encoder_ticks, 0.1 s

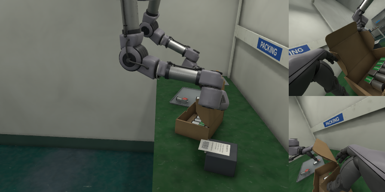R joints -1 0 87 66 -83 -30, 350 -50 992, -46 66 -59, 77 63 10, 68, tips 14 4 124, 24 87 125, 5 86 125, -14 87 122, -36 87 109. L joints -25 18 93 113 -36 -106, 332 189 944, 48 -40 -78, -63 46 -62, 95, tips 15 8 124, 25 -100 126, 5 -103 126, -11 -40 66, -27 -38 59. Torso joints 718. Base. Camera 420 -1095 1434, -31 87 -39, 94 34 2
2033,2051,3037,2800,1109,1708,68,14,4,124,24,87,125,5,86,125,-14,87,122,-36,87,109,1763,2250,3108,3338,1644,843,95,15,8,124,25,-100,126,5,-103,126,-11,-40,66,-27,-38,59,718,0,0,2048

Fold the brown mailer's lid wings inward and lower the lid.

1961,2035,3111,2779,1157,1603,53,15,9,124,24,87,125,5,86,125,-15,87,122,-36,87,109,1752,2254,3139,3202,1627,1020,96,15,9,124,26,-102,125,5,-103,126,-12,-40,65,-27,-38,59,718,0,0,2048
